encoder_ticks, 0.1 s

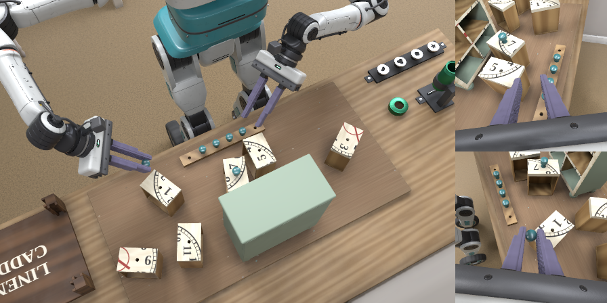R joints 42 93 -47 101 -52 67 -65, 415 -375 159, 23 59 -77, 90 -43 -6, 20. L joints 46 28 -61 126 -134 68 16, 407 -70 135, 33 -67 -66, -90 -43 -2, 35. Torso joints 355. Base. Camera 888 -368 1147, -38 18 -91, 44 90 -1
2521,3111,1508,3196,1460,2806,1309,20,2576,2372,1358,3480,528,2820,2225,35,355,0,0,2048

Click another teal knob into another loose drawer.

2507,3165,1479,3216,1491,2678,1344,0,2540,2388,1325,3492,510,2820,2216,35,355,0,0,2048
